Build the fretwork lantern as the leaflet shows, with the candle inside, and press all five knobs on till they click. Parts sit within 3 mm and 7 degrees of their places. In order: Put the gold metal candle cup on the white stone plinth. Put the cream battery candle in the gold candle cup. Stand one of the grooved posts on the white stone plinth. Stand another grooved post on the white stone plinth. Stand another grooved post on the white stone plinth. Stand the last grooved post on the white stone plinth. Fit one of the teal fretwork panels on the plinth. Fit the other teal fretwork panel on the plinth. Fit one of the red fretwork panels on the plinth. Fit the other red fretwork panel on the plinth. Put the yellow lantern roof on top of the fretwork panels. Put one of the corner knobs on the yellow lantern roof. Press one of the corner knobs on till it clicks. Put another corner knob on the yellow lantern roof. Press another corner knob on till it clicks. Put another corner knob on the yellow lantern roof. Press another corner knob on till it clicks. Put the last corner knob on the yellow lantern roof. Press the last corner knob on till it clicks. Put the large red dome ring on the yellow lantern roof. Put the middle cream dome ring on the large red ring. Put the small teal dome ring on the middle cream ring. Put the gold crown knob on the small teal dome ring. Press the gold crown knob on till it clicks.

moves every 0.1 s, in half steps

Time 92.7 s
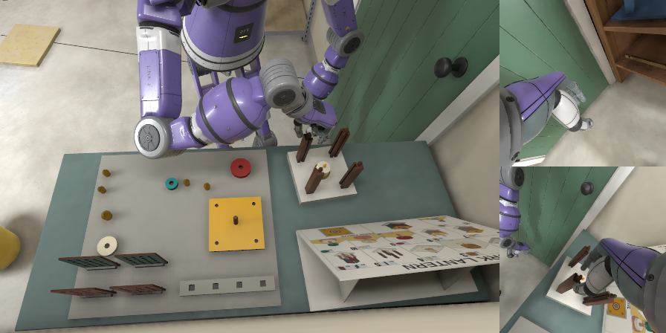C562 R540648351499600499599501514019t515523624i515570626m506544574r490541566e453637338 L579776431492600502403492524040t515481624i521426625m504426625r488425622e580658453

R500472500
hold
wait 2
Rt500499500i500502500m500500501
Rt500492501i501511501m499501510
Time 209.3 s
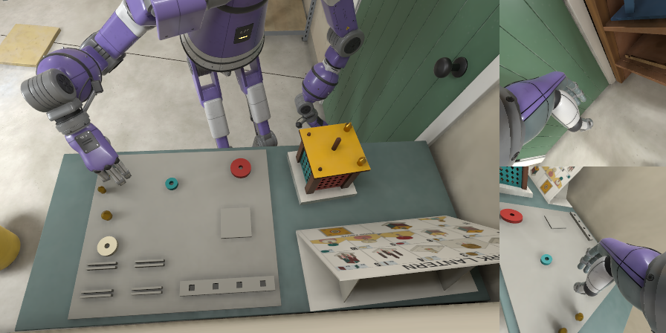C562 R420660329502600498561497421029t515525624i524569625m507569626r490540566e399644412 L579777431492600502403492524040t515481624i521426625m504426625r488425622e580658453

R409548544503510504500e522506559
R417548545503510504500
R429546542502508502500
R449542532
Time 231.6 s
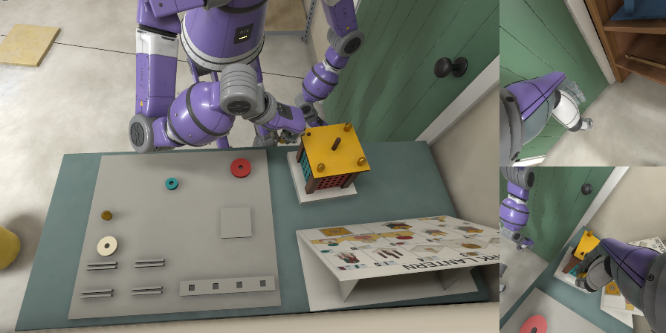C562 R525646347501600500599499516007t515535624i524554625m506558625r490542556e447647347 L579776431492600502403492524040t515481624i521426625m504426625r488425622e580658453

R583478529502484498500e571474468
R561492521502490498500e543480479
R542504516
R520506508
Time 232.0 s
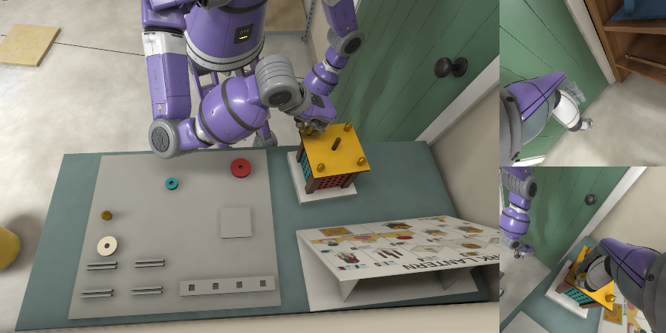C562 R539643351502600501597498524007t515535624i524554625m506558625r490542556e459643343 L579776431492600502403492524040t515481624i521426625m504426625r488425622e580658453

R507502503500500498500
hold
hold
R498502500500500498500
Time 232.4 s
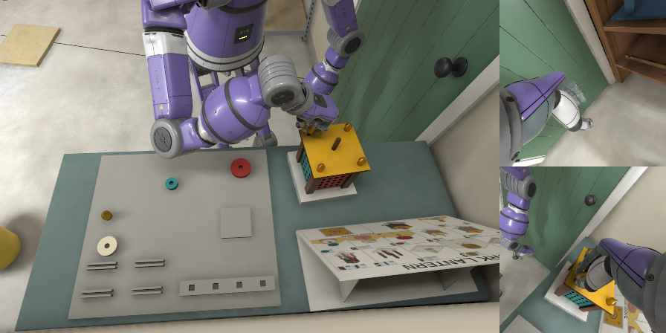C562 R540644352503600501597497524007t515535624i524554625m506558625r490542556e460643343 L579776431492600502403492524040t515481624i521426625m504426625r488425622e580658453

R498506500499500494500
R498506500499500494500
R498506500
R500506500
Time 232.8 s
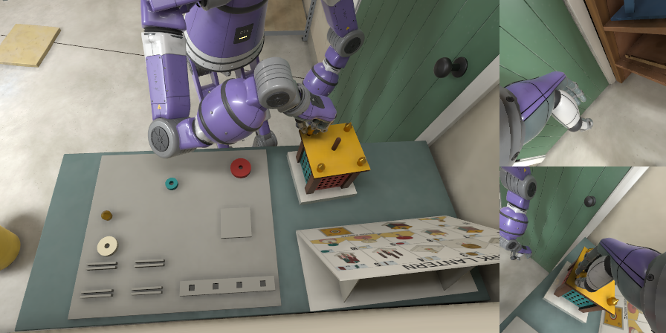C562 R539645352505600500597495524007t515535624i524554625m506558625r490542556e458645344 L578776431492600502403492524040t515481624i521426625m504426625r488425622e580658453

R502506500
R500506500t502510497i499496499m500494497r499501500
R500506500
R500508500
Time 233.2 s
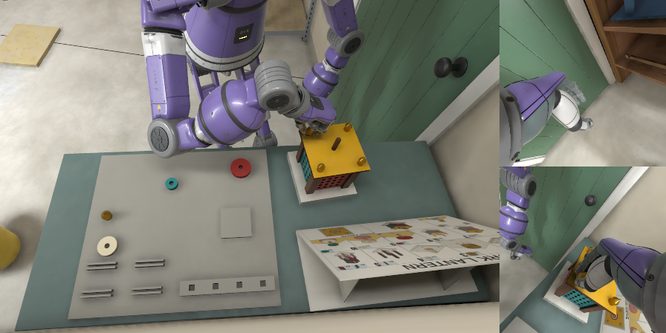C562 R540646352505600500597495524007t516534624i524555626m506558625r489543556e457645344 L579776431492600502403492524040t515481624i521426625m504426625r488425622e580658453

R500510500t500509498
R500508500t500507498i500497499m499496498
R500504500
hold
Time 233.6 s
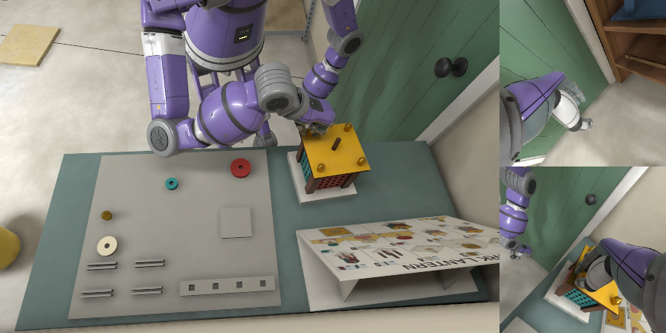C562 R540647352505600500597495524007t516534624i524555626m506558625r489543556e456646345 L579776431492600502403492524040t515481624i521426625m504426625r488425622e580658453

hold
Rt500504499i499498499m500498499
Rt500501500i500499500m500499500
Rt500499500i500501500m500501500
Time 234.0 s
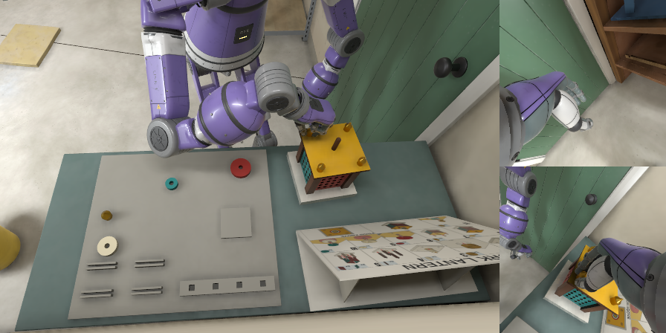C562 R540647352505600500597495524008t516534624i525555626m505558625r489543556e457646345 L579777431492600502403492524040t515481624i521426625m504426625r488425622e580658453

Rt500498500i500502500m500501500
Rt500497500i500502500m500502500
Rt500497500i500503500m500503500
Rt500492500i500510500m500507500r500499503
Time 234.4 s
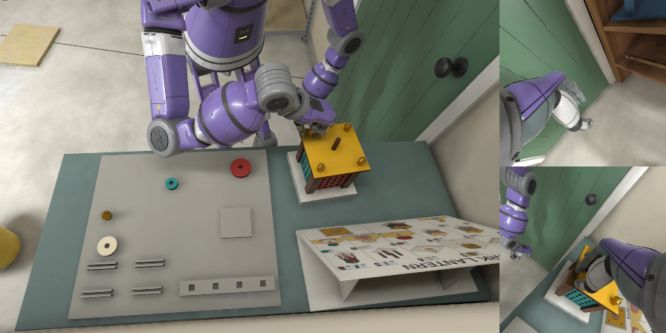C562 R540648352505600500597495524013t515532624i525559626m505561625r489543556e457646345 L579777431492600502403492524040t515481624i521426625m504426625r488425622e580658453

Rt500490500i499510500r501497506
Rt500490500m501505500r501497507
Rr500499506
R500498498502500498500t500501501r500500504
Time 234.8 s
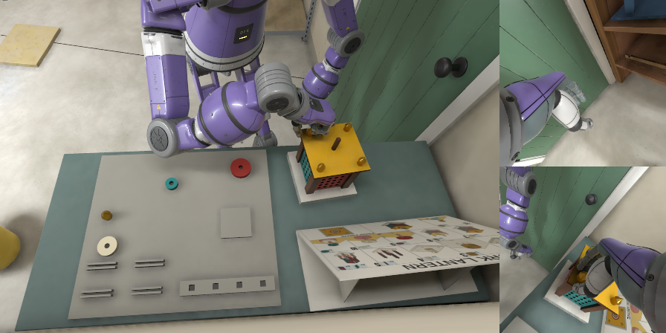C562 R540648352505600500597495524031t515522624i524568626m506567625r490540564e456646345 L578777431492600502403492524040t515481624i521426625m504426625r488425622e580658453

R498490498503500495500t500504501
R497484496502500491500t500504500r500500502
R497482496502500491500
R497484496503500493500
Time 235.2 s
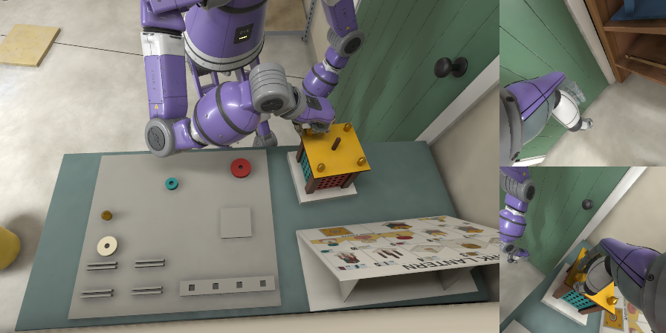C562 R539644351511599502596489524027t516526624i524568626m506568625r490540566e455646345 L579776431492600502403492524040t515481624i521426625m504426625r488425622e580658453

hold
R500498500502500498500
hold
R500500500
Rt499504500i500494500m500495500
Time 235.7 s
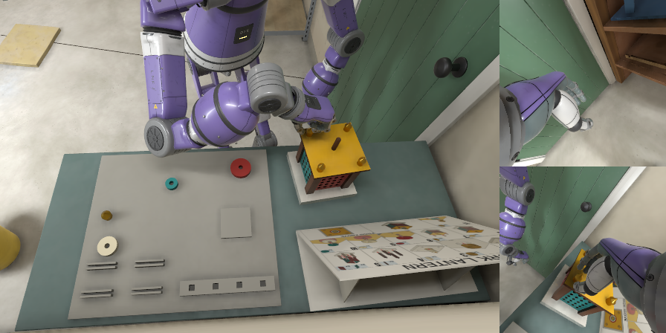C562 R539644351512599503596487524027t516526624i524568626m506568625r490541566e455646345 L579776431492600502403492524040t515481624i521426625m504426625r488425622e580658453

hold
Rt500504500i500493500m500495500
Rt500504500i500493500m500495500
Rt500504500i500493500m500495500
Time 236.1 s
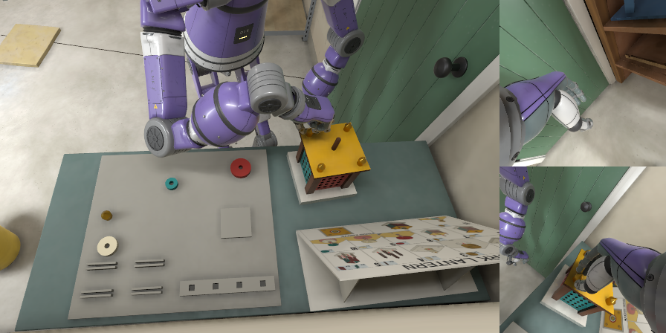C562 R539644351512599503596488524015t515531624i524559626m506561625r490541566e455646345 L579776431492600502403492524040t515481624i521426625m504426625r488425622e580658453

Rt500504500i500493499m500495500
Rt500504500i500496499m500494500
Rt500499500i500499499m500494500
Rt500502499i499498499m500499499
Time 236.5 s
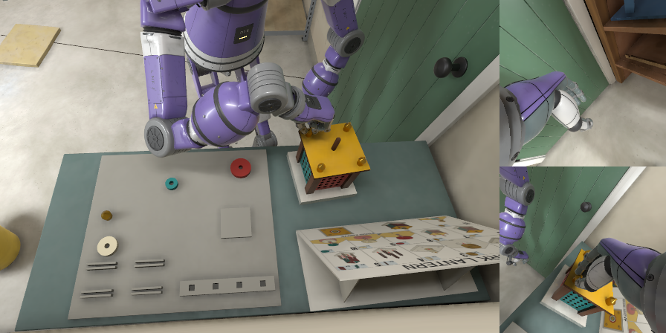C562 R539644351512599503596487524008t515533625i524554625m507556626r490541566e455646345 L579776431492600502403492524040t515481624i521426625m504426625r488425622e580658453

Rt501509497i499496499m499497497r500500498
R500502500m499498498r500500497
R500504502m500497498r500500497
R500506502498500500500t500505499i499496499m500496499r500500497
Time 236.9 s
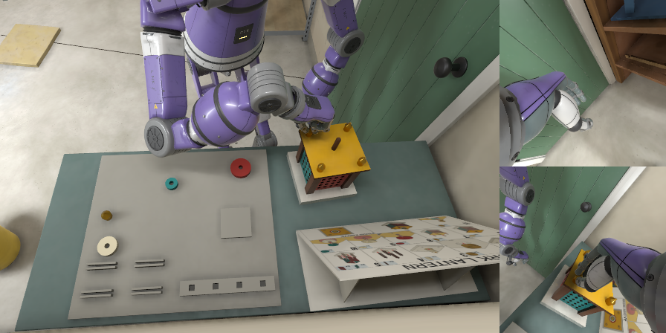C562 R539644351512599503596487524003t515536623i524553625m506556625r490541563e455646345 L579776431492600502403492524040t515481624i521426625m504426625r488425622e580658453

R498510500m500496498
R498512500i499496498
R498514500
R500518500
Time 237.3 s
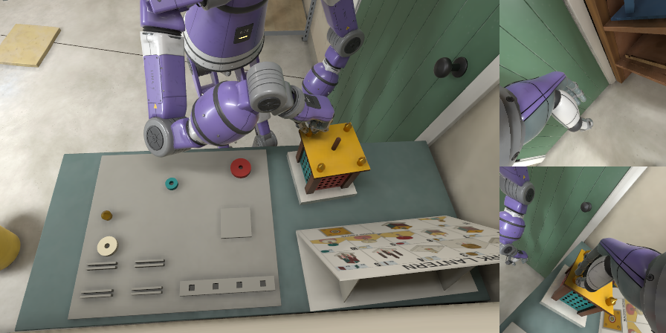C562 R539644352513599502596487524004t515536624i524553625m506556625r490541562e454646345 L579777431492600502403492524040t515481624i521426625m504426625r488425622e580658453

R500520500
R500520498
hold
hold
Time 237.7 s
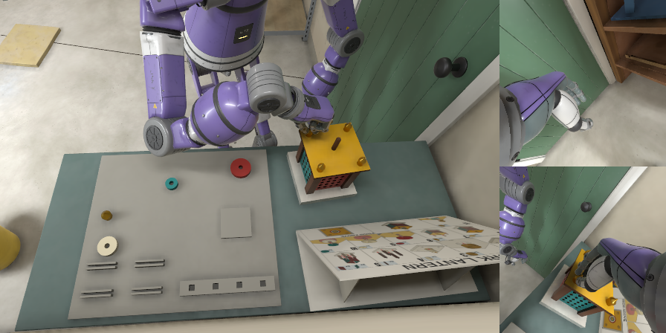C562 R539644351513599502596487524004t515536623i524553625m506557625r490541562e454646346 L578777431492600502403492524040t515481624i521426625m504426625r488425622e580658453

R498494500i499497499m500496499
R494472499t500502500i500499500m500499500
R468460494500500502500t500499500i500501500m500501500
R435464490499500504500t500493501i501510501m500507501r500500502
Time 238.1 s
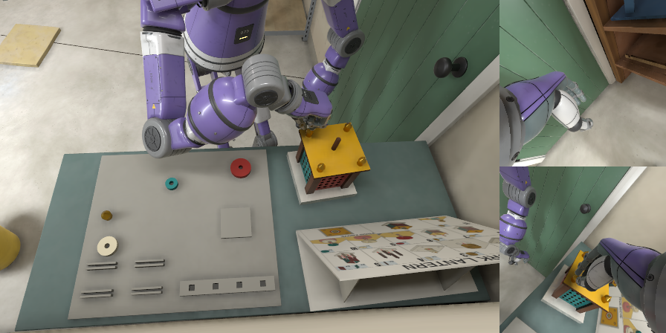C562 R535639351511599502596489524003t515537623i524553625m506557625r490541562e454644343 L579777431492600502403492524040t515481624i521426625m504426625r488425622e580658453

R409486485499500504500t500487501i500515501m500512501r500500503
R401508484499500506500t500483500i500518500m500515500r500500503e411500515
R403530484499500506500t500482500i500518500m500517500r500500502e404508531
R409546485499498506500t500482500i500518500m500517500e400508542
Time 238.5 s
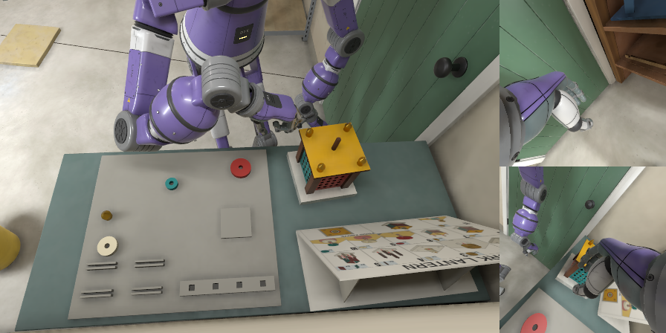C562 R515641348508600501597492524044t515517624i524575625m506576626r490540565e437643346 L578777431492600502403492524040t515481624i521426625m504426625r488425622e580658453

R416562486499498506500t500482500i500517500m500517500r500500501e400506554
R426568488499500506500t500489500
R435580488500500508500
R447586490500500508500
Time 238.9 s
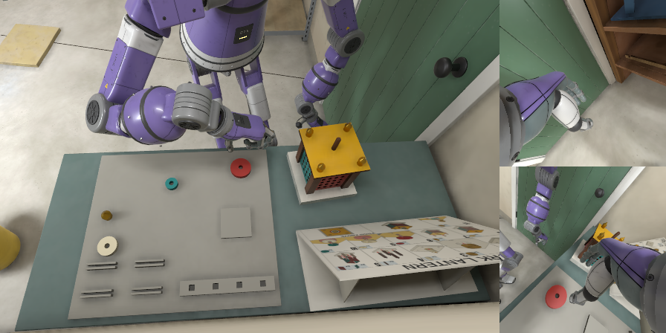C562 R500657345503600501597497524071t515503624i524589625m506589625r490540566e417644358 L579776431492600502403492524040t515481624i521426625m504426625r488425622e580658453

R460586493497500507500
R473580497497500505500
R485562497
R493546497
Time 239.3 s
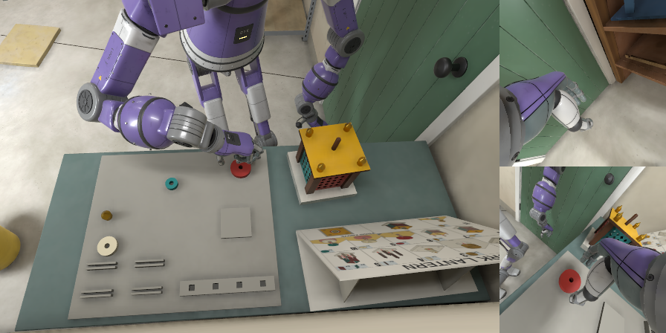C562 R495672344501600499597499524071t515503624i524589625m506590625r490540566e410645367 L579776431492600502403492524040t515481624i521426625m504426625r488425622e580658453

R500526500500500502500
hold
R500500500
hold
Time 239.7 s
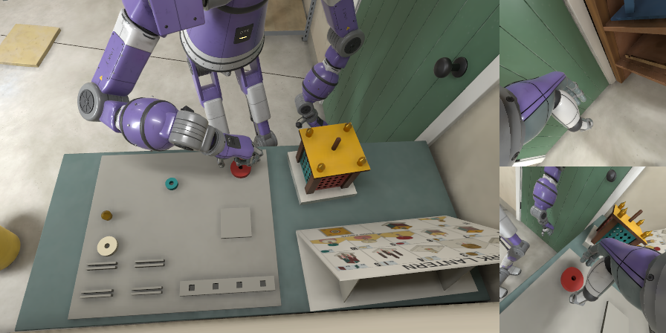C562 R495674344500600500597500524071t515503624i524589625m506590625r490540566e410646368 L579776431492600502403492524040t515481624i521426625m504426625r488425622e580658453

hold
hold
R509514502e510514508
R515528505
R513538506500502500500
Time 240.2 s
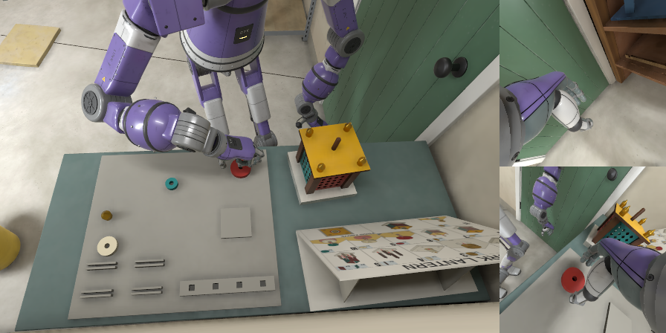C562 R496677345500600500597500524071t515503624i524589625m506590625r490540566e411648369 L578777431492600502403492524040t515481624i521426625m504426625r488425622e580658453

R507540503
R502536502
R502526500
R500514500
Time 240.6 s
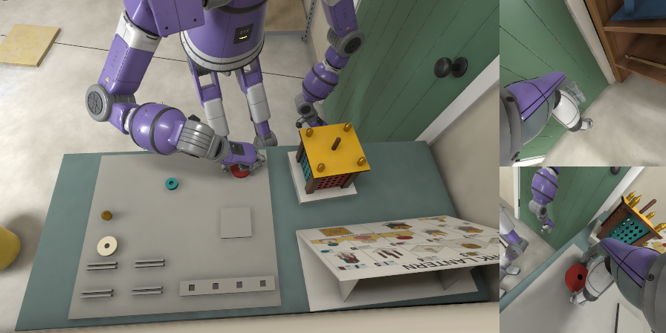C562 R497684345500600500597500524071t515503624i524589625m506590625r490540566e412649372 L578776431492600502403492524040t515481624i521426625m504426625r488425622e581658453

hold
hold
hold
Rt500506500i500495500m500495500
hold
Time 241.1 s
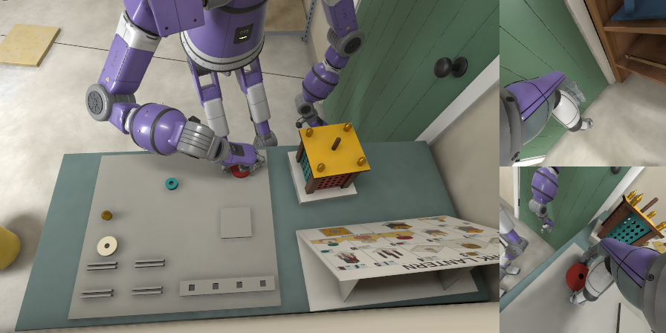C562 R497684345500600500597500524069t515505624i524588625m506589625r490540566e412649372 L579776431492600502403492524040t515481624i521426625m504426625r488425622e581658453

Rt500506500i500495500m500495500
Rt500505500i500495500m500495500
Rt500505500i500495500m500495500
Rt500504500i500495500m500495500
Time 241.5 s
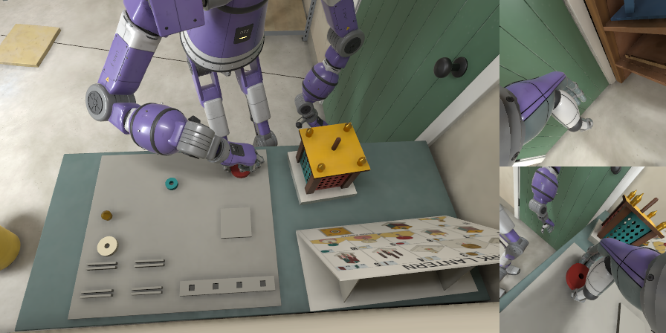C562 R497684345500600500597500524055t515512624i524581625m506582626r490540566e412649372 L579776431492600502403492524040t515481624i521426625m504426625r488425622e581658453

Rt500499500i500495500m500499500
Ri500495500
Rt500504500i500499500m500498499
Rt501511500i499499500m500496499r500500498
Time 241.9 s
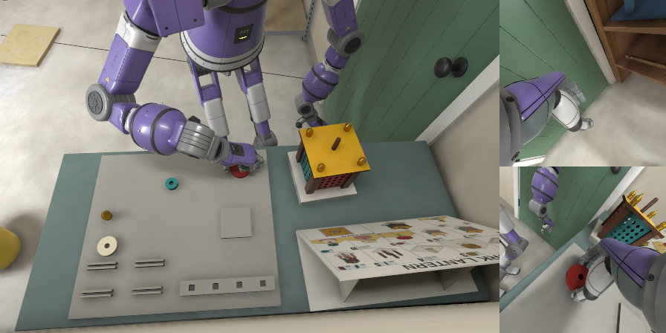C562 R497684345500600500597500524054t515510624i524578625m506580625r490540566e412649372 L579777431492600502403492524040t515481624i521426625m504426625r488425622e580658453

Rt501515499i499497500m500494499r500500497
Rt501513499i499495499r500500497
R502498500i499493499m500493499r500500497
R502492500r500500497
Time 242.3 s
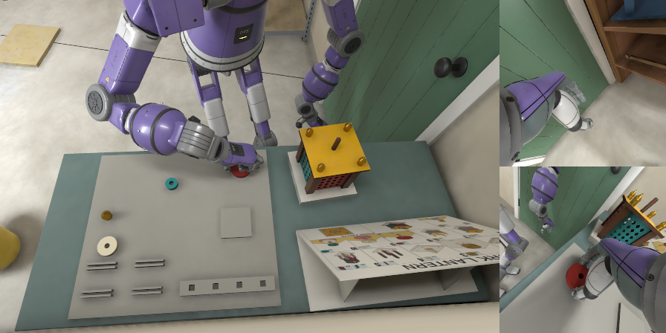C562 R497684345500600500597500524051t515513625i524579625m506580625r490541562e412649372 L579777431492600502403492524040t515481624i521426625m504426625r488425622e580658453

R500480500
R500468500r500501497
R500470500
R500482500
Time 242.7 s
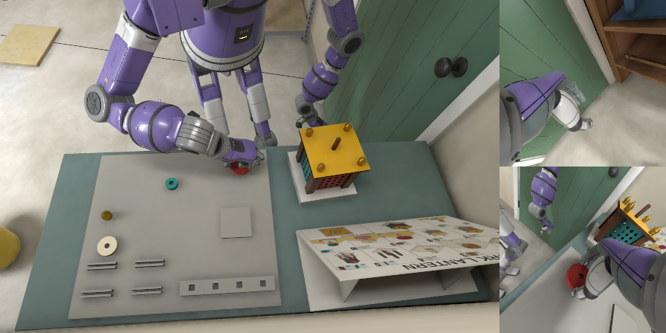C562 R497679345500600499597500524051t515513625i524578625m506580625r490541559e412648370 L579776431492600502403492524040t515481624i521426625m504426625r488425622e580658453

Rr500501498
hold
hold
R504474497
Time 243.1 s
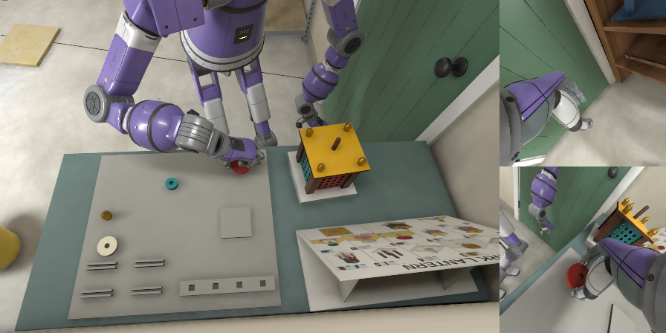C562 R497678345500600500597500524051t515513625i524578625m506580625r490542557e412648370 L579777431492600502403492524040t515481624i521426625m504426625r488425622e580658453

R509444494
R522420490
R539408482
R559406478e583496425
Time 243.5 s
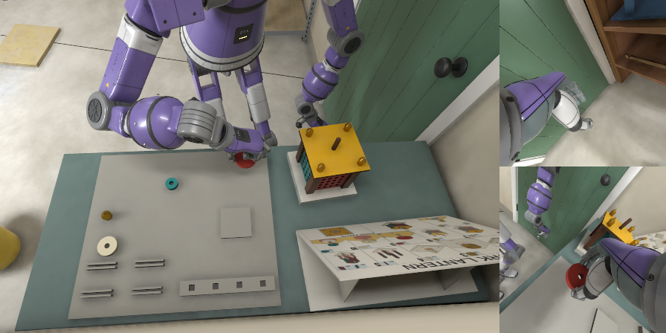C562 R502663343500600499597500523051t515513625i524578625m506580625r490542557e418646360 L578776431492600502403492524040t515481624i521426625m504426625r488425622e580658453

R571414478
R584420480
R586432483t499512499r500501499
R593436488500500498500
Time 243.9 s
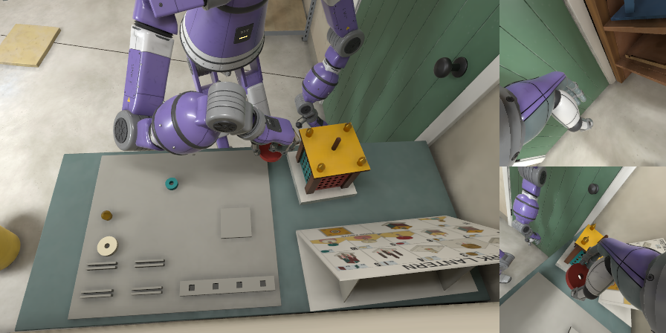C562 R518647339500600500597500524051t515513625i524578625m506580625r490543556e439643345 L579777431492600502403492524040t515481624i521426625m504426625r488425622e580658453

R598440491
R602446499e600458460
R603454507500500498500e589450464
R598464514
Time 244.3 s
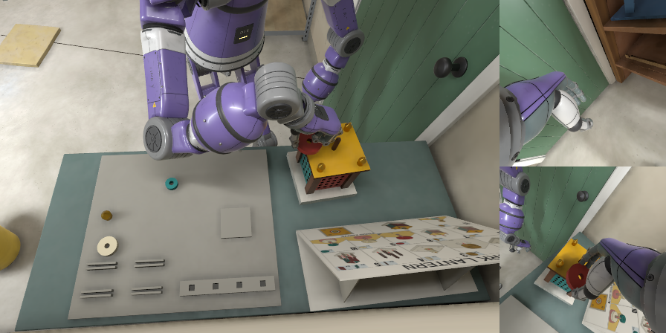C562 R539635338500600500597500524051t514513625i524578625m506580625r490543556e461634336 L578777431492600502403492524040t515481624i521426625m504426625r488425622e580658453

R591478517
R568498515t502512499i500495500
R543514512
R520514508
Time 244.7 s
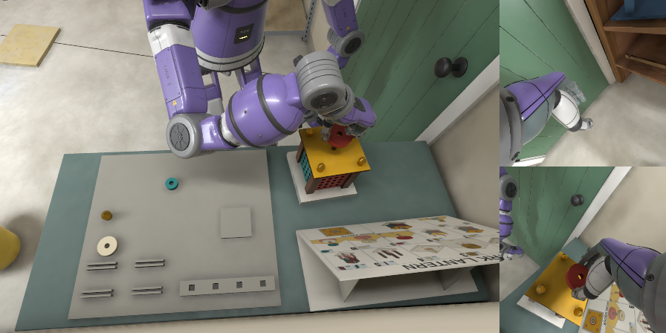C562 R554634341500600500597500524051t514513625i524578626m506580625r490543556e473631336 L579777431492600502403492524040t515481624i521426625m504426625r488425622e580658453

hold
hold
hold
R500502498
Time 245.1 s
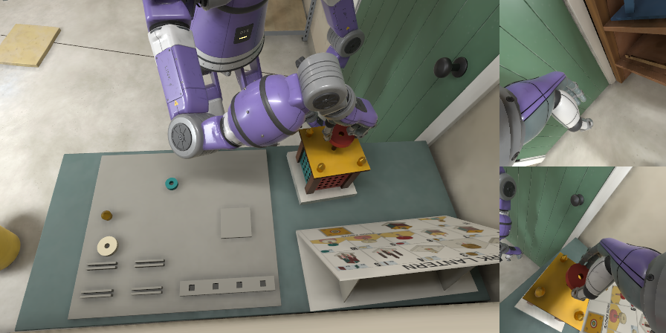C562 R554634341501600500597499524051t515513625i524578626m506579625r490543556e473631336 L579776431492600502403492524040t515481624i521426625m504426625r488425622e580658453

R500504498
R500508498500498498500
R500508500
R500506500
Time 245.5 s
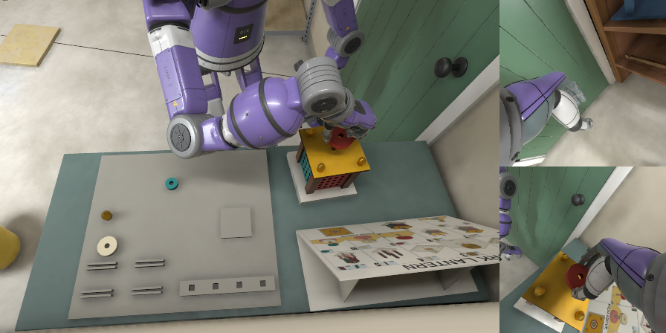C562 R555636341502600499597498525051t515513625i524578626m506579625r490543556e473632336 L579777431492600502403492524040t515481624i521426625m504426625r488425622e580658453

R500504500
R500506500
R500506500
R500506500
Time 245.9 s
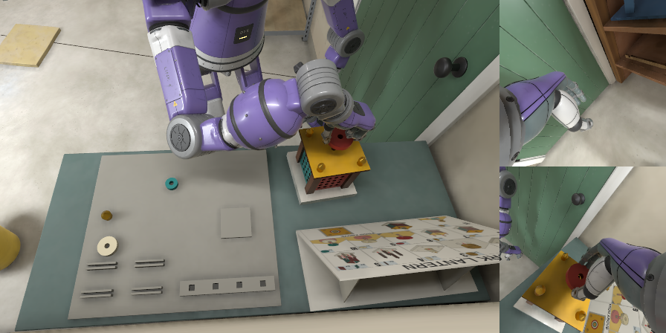C562 R555637341502600499597498525051t515513625i524578626m506579625r490543556e472633337 L579777431492600502403492524040t515481624i521426625m504426625r488425622e580658453

R500508500
R500510500
R500510500
R500512500
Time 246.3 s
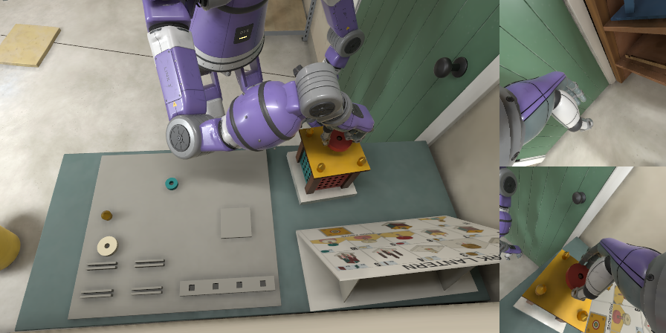C562 R555639341502600499597498525051t515513625i524578626m506579625r490543556e472634337 L579777431492600502403492524040t515481624i521426625m504426625r488425622e580658453

R500512500
R502512500
R502510500
R500510500
